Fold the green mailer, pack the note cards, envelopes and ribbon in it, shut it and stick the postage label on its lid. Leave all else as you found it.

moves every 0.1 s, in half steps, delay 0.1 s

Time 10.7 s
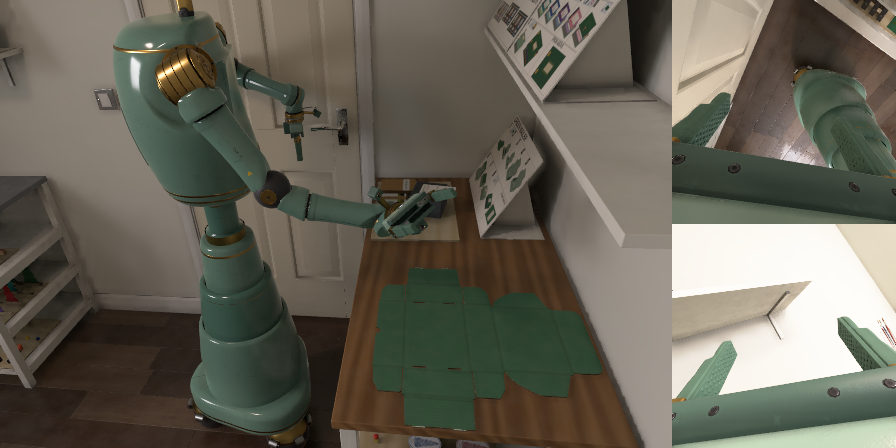C530 R545625468546449428426523436110e451630511 L452673670500600500514500401110e392598704

R603530628504434536500
R590528628514434532500
R576522637520432530500e505496493
R564516647521430532500e511492488
R553502654519430531500e521486488
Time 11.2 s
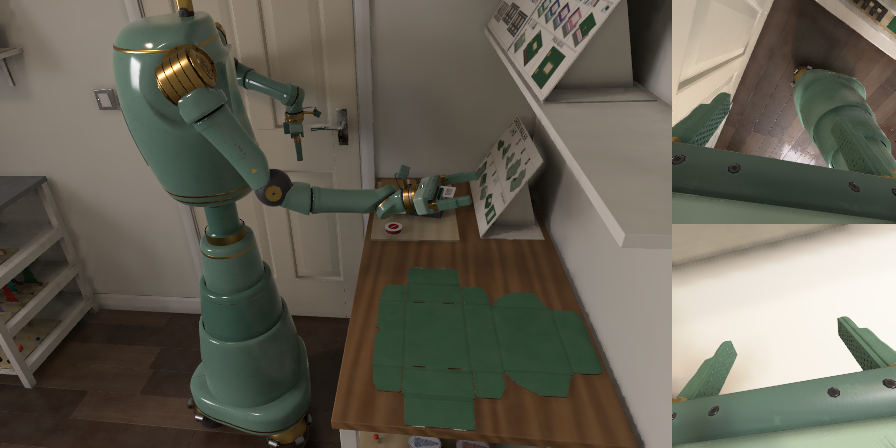C530 R573633506592474472473506404110e452630512 L452673670500600500514500401110e392598704

R542486661516428528500e534478484
R530472657509426529500
R522458644502428530500
R512452620493434532500
R504450588484442534500e568426463
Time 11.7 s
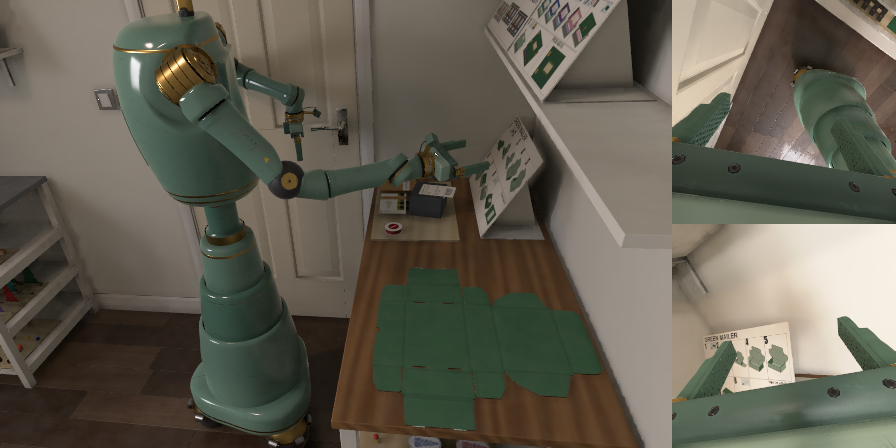C530 R583629549594501534534515407110e463622508 L452673670500600500514500401110e392598704

R494452552476450536500e568412453
R489462517468458537500e562406453
R479470494464464535500e552406459
R469480482457470533500e540412467
R460486474452470530500e532416476
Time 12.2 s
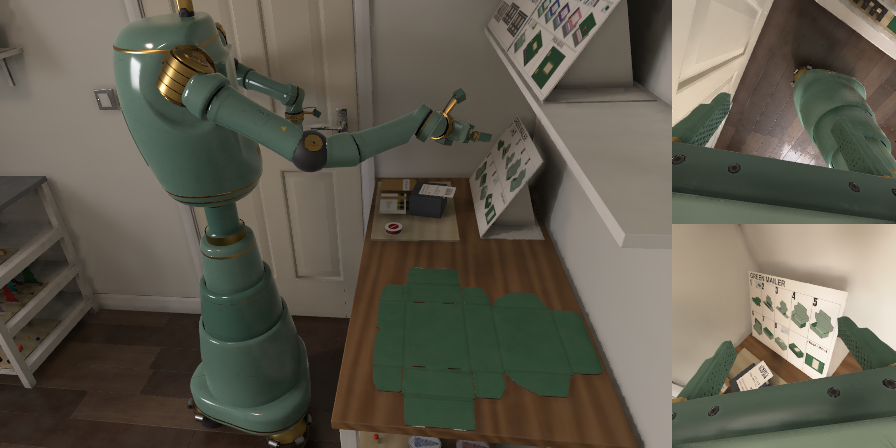C530 R582619561565540565567511426110e479600498 L452673670500600500514500401110e392598704

R451494470449470527500e526426484
R446500467448468523500e519434489
R442504468449466520500e515444496
R442502465449464517500e513446500
R444500461449464514500e511452501
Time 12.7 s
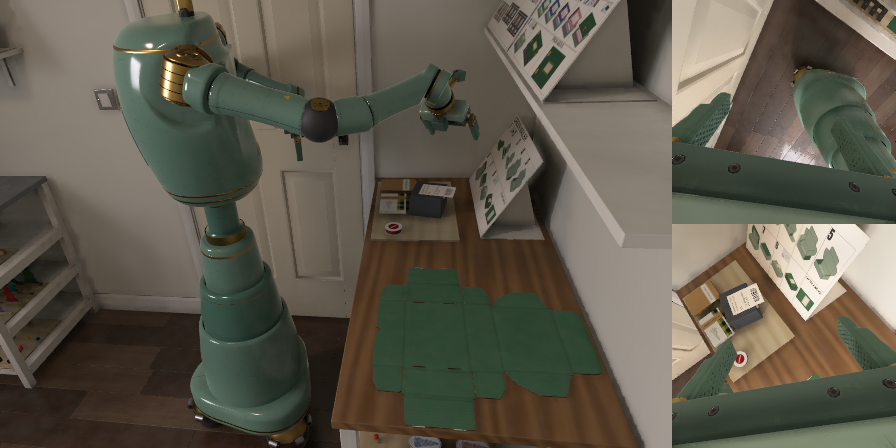C530 R568619554535580549585496447110e485582493 L452673670500600500514500401110e392598704

R448498457451464513500e511454504
R453496456453466513500e508462506
R460492455456468513500e509462511
R465488456461470512500
R470484458465472511500
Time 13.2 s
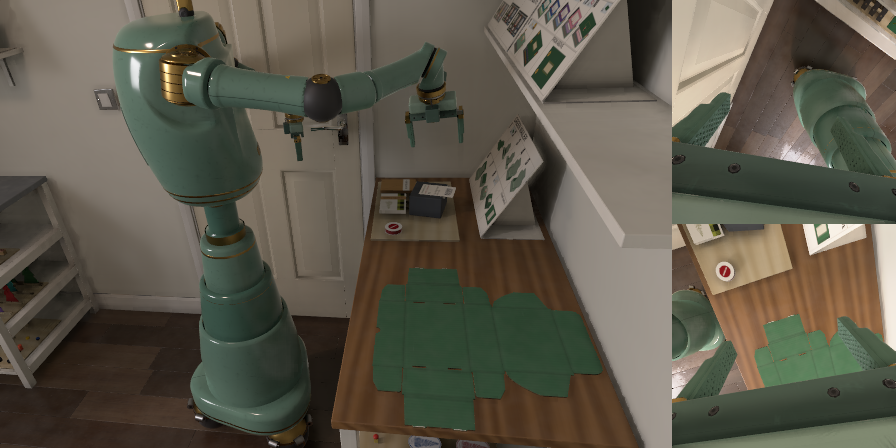C530 R555620542514598516598489482110e487571493 L452673670500600500514500401110e392598704

R474482459468476511500
R479484463471480509500
R484484469475482508500
R488484473480486507500e501476504
R489486478484490506500
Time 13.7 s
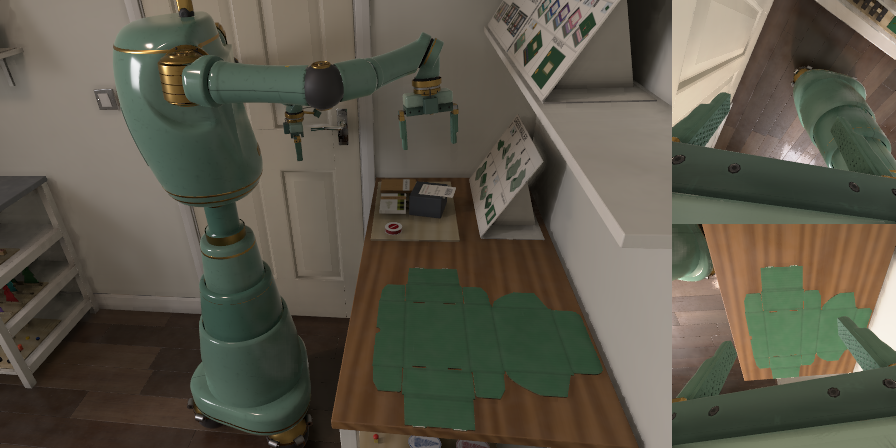C530 R549616531505599489600496507110e488565494 L452673670500600500514500401110e392598704

R491490484490492503500
R495494488494496502500
R498496494497498503500
hold
hold
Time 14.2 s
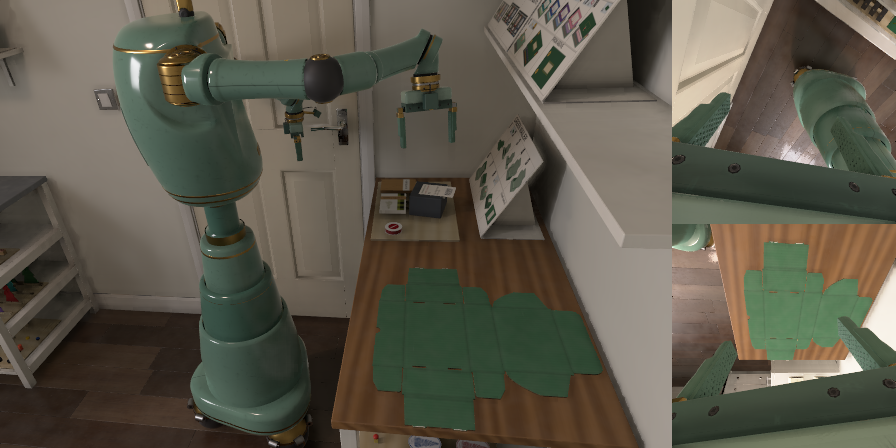C530 R548614527503598480599500514110e488562494 L452673670500600500514500401110e392598704

hold
hold
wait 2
B502494496
B505483490
B507472484
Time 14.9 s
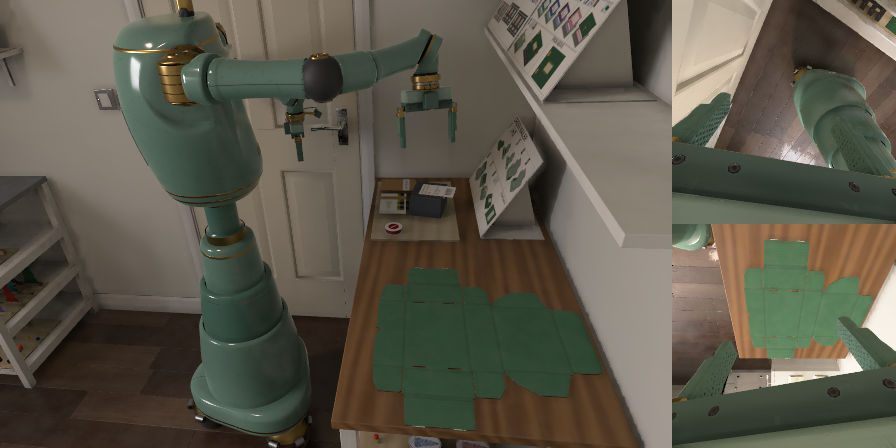C530 R548614525502598479599500513110e488562493 L454673669500600500513500401110e393598703

B510462478
B512453472
B513446468
L499498498 B514441466
B515439464
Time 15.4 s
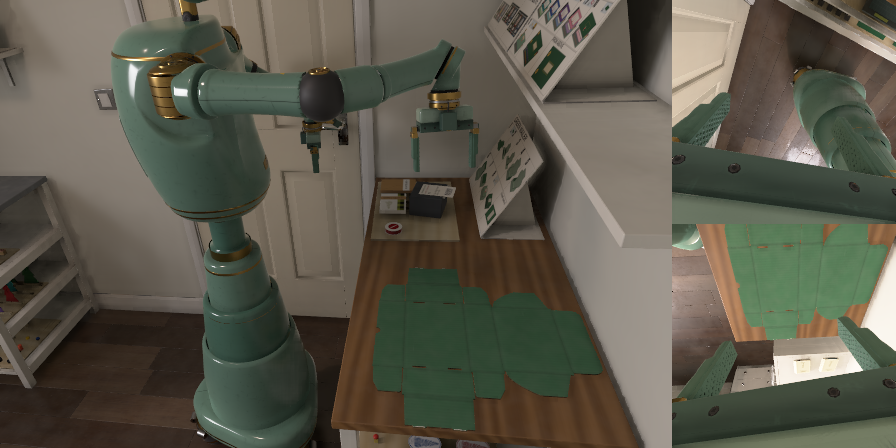C530 R551614485500598479600500503110e489562463 L472673638500600500503500400110e413598682

B515439464
B515441466
B514446469
R498498504499500498500 B511454473
B509463478
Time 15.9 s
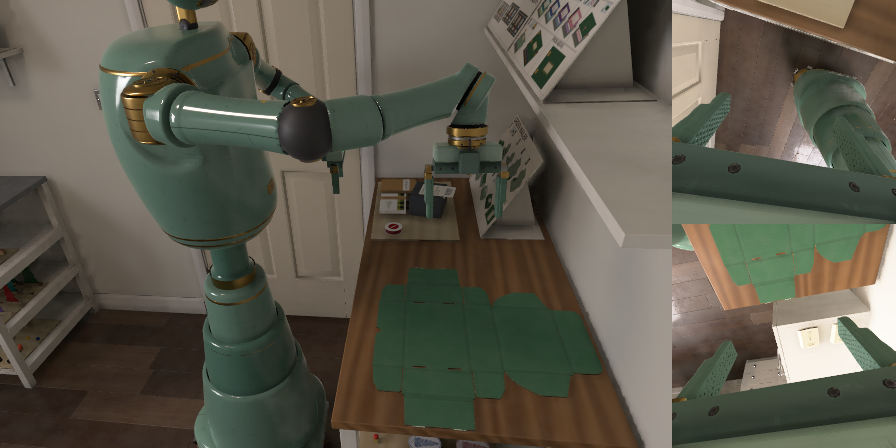C530 R550614435498598480600500490110e485562421 L491673597500600501490501401110e438598647

R497496505 B507473484
B504485491
hold
hold
hold
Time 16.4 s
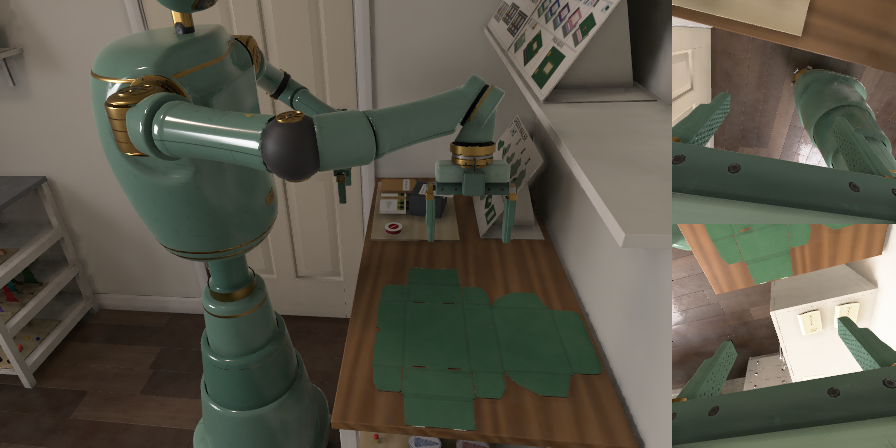C530 R547614419497598479599500486110e481562405 L495673584500600500486501401110e446598633

hold
hold
hold
hold
hold
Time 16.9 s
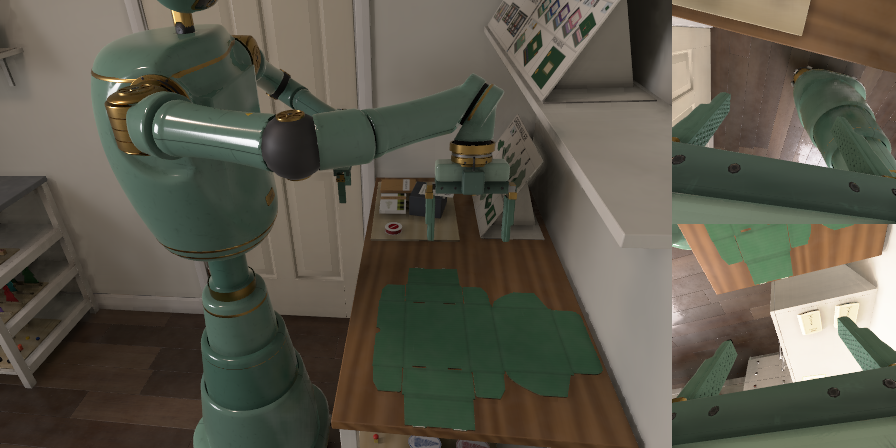C530 R547614420497598479599500486110e481562405 L495673584500600500486500401110e446598633

hold
hold
L512486487501510502494
L528472471501520502480
L547456450504534502500
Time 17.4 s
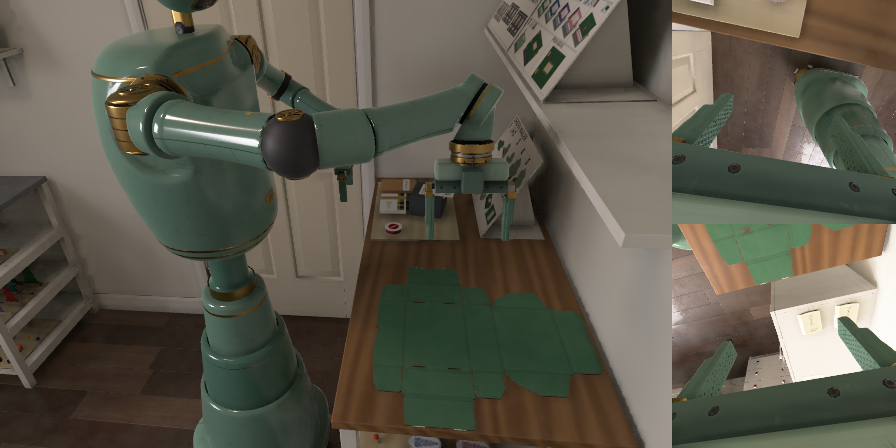C530 R547614420497598479599500486110e481562405 L497671582500600501481501402091e447599633

L565440435505546503486
L573432425507550505500
L575430424507552505486
L575430424507554505500
L575432424507552505486
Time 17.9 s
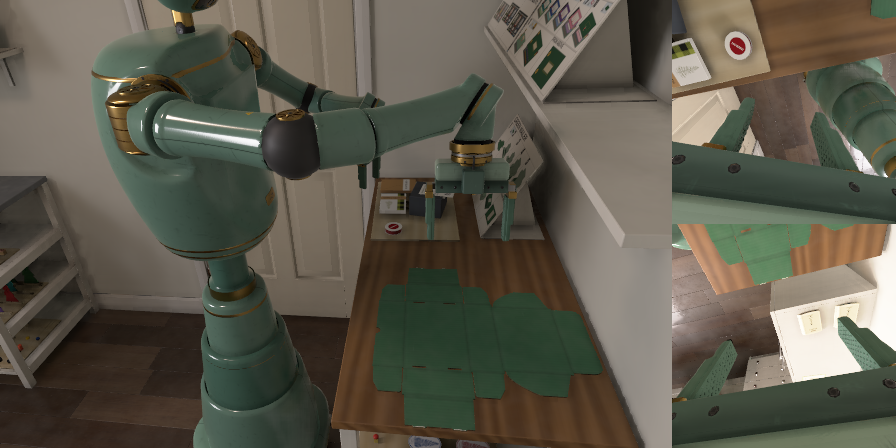C530 R547614420497598479599500486110e481562405 L515654564497600507440504420062e469606618

L576430423507552502500
L576430423505552503486e594452419
L575430424507552505500e588430421
L575428424505552503486e579420417
L575428421505552503500e565424409
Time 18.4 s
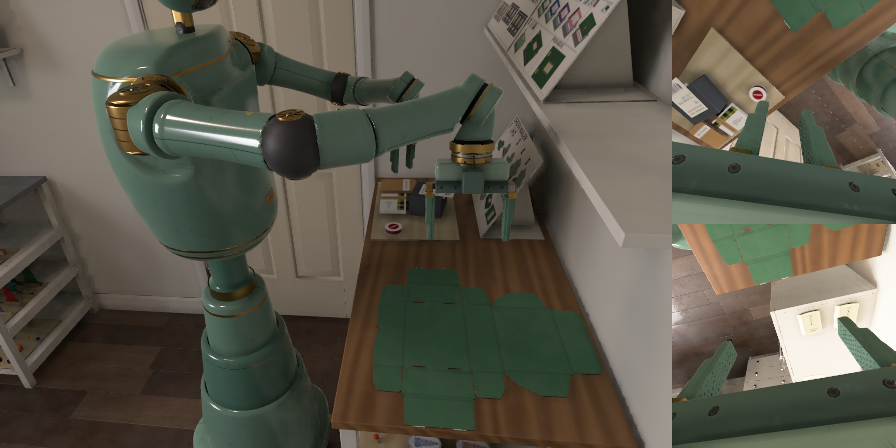C530 R547614420497598479599500486110e481562405 L536635543497599515409504459021e496595596

L575430421505552503488e551430399
L573432423505550503500e538434393
L570436425504548502494e525444387
L555450441503538500500
L536466462502526499500
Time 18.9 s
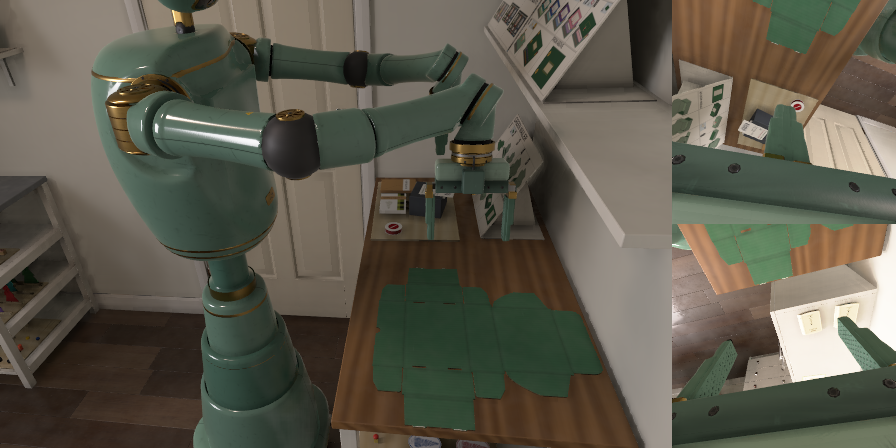C530 R547614420497598479599500486110e481562405 L557617522501598520400500505000e509576567

L519484482
L505498496499502498500
L501502502
hold
hold
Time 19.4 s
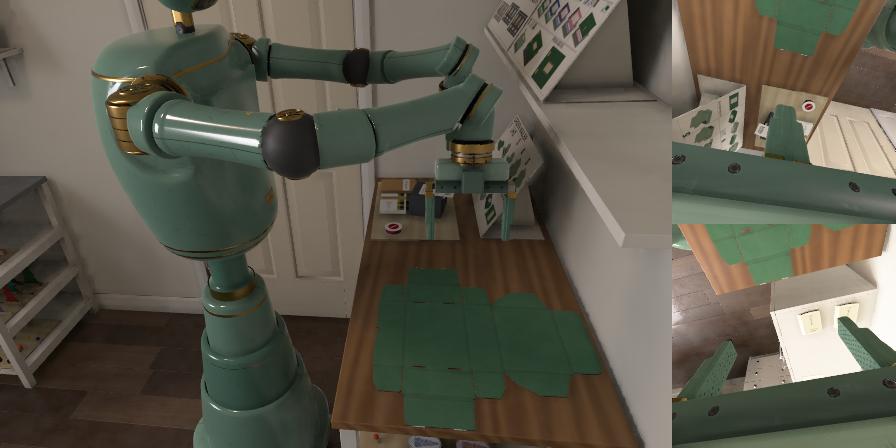C530 R547614420497598479599500486110e481562405 L560614518503598521401500513000e509572558

hold
hold
L497500503
hold
hold
hold
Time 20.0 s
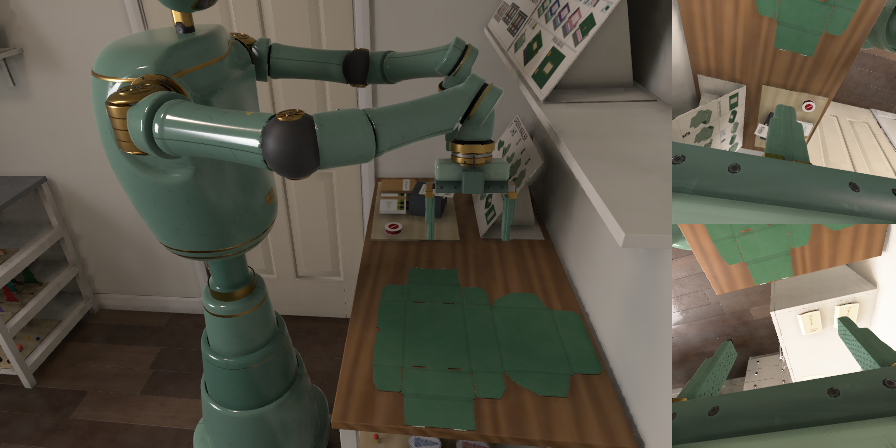C530 R547614420497598479599500486110e481562405 L560614518503598521401500513000e509573558

R498500501 L497500500
R498508501e500510500 L497506500e501504502
R500516500e502522499 L500516500e503510503
R500524500e500530497 L500524500e505518503
R500532500e502536496 L500532500e505526506
R499540498e502542496 L500538500e505532506
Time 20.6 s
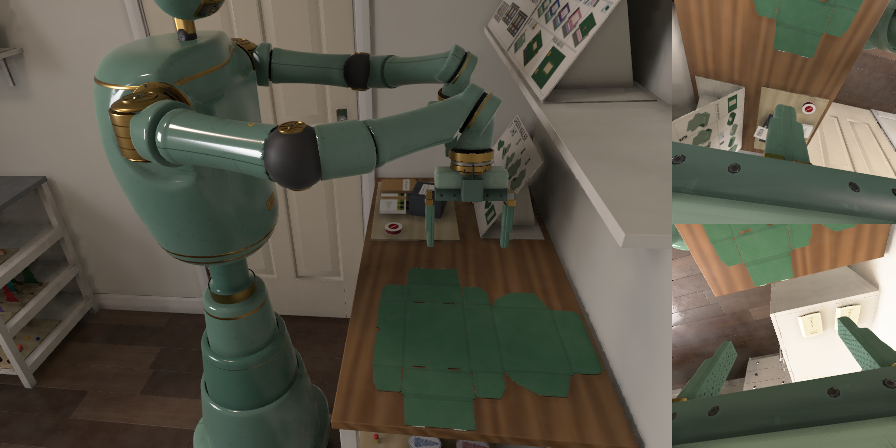C530 R548619420497598479599500486110e481566405 L560619518503598521401500513000e510575559

R497546500e502546496 L498546501e507538505
R498544501e502542496 L498544501e507536505
R500540500e503538497 L500540500e505534503
R500532500e503534497 L500532500e505530503
R498530501e503534495 L498532501e507528505
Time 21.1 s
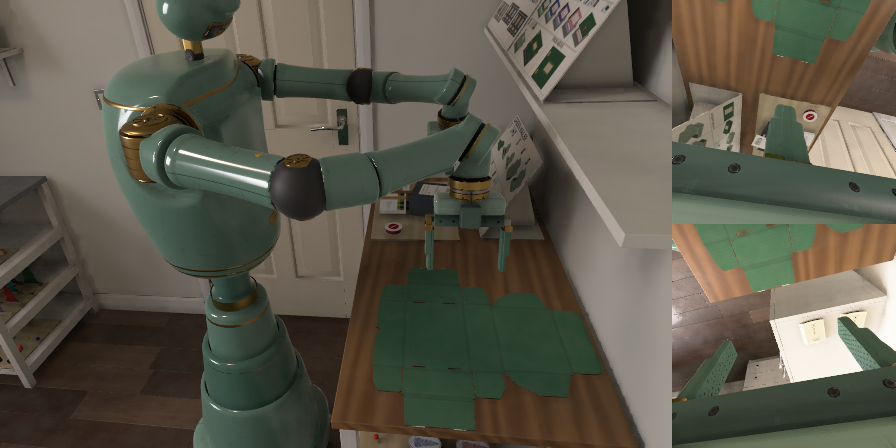C530 R548631420497598479599500486110e482578404 L560631518503598521401500513000e511585561

R498532501e503534495 L498532501e507530505
R500534500e503534495 L500532500e507530505
R499534498e503536495 L499534498e508532504
R499534498e503536495 L497536500501500502500e508534504
R498534501e505536493 L498534501e509534505
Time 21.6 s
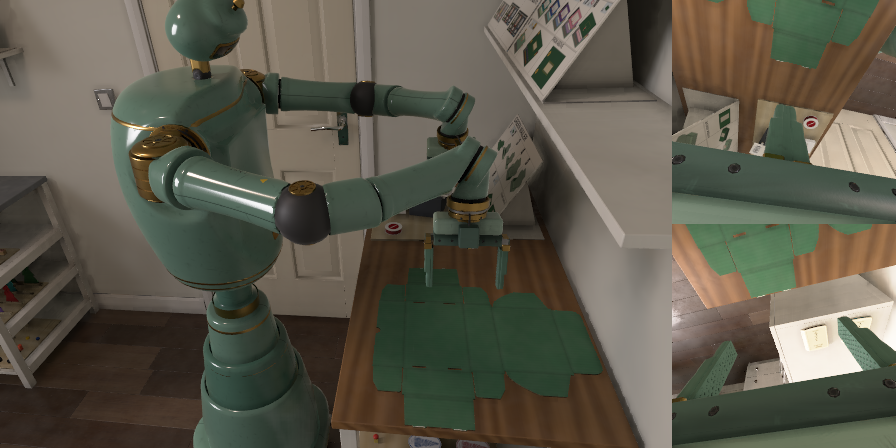C530 R548640420497598479599500486110e483588402 L560640518503598521401500513000e513593562

R498540501e505542493 L498538501e509536508
R500544500e505544493 L498544501e509538508
R500542500e505540493 L500542500e509536508
R499538498e505538493 L500538500e511536507
R497540500501500502500e505542493 L500538500e509536508
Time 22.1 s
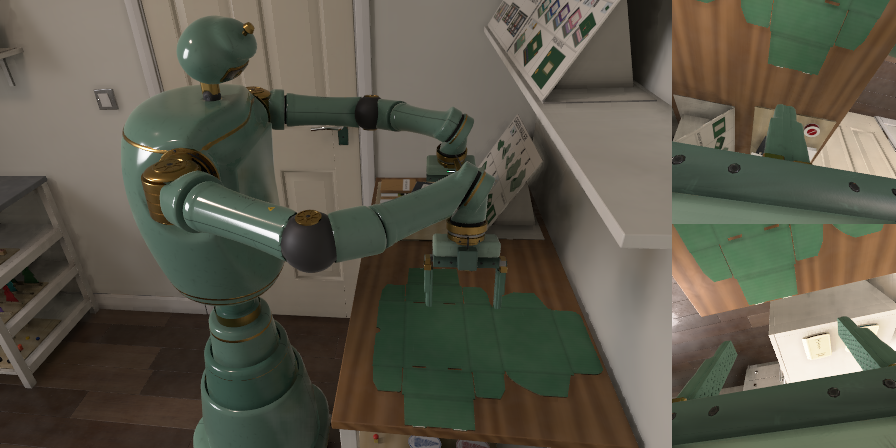C530 R548652420497598479599500486110e484599400 L560652518502598521401500513000e515603564

R498538501e505540493 L498538501e509534508
R498532501e505534493 L498534501e509532508
R498532501e506534492 L500532500e511530507
R500538500e506538492 L499538498e512534508
R500546500e505542491 L497544500e512538508
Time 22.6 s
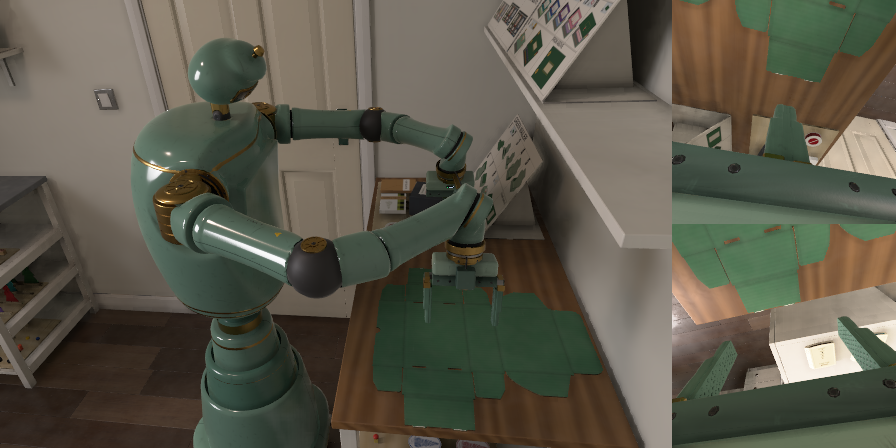C530 R548662420497598480599500486110e485609398 L560662518502598521401500513000e518613566

R498540501e505538491 L498540501e512534508
R497534500e505536491 L498536501e512532508
R497536500e505538491 L498536501e512532508
R500538500e506538492 L500538500e512530508
R500538500e508536491 L500538500e512530508
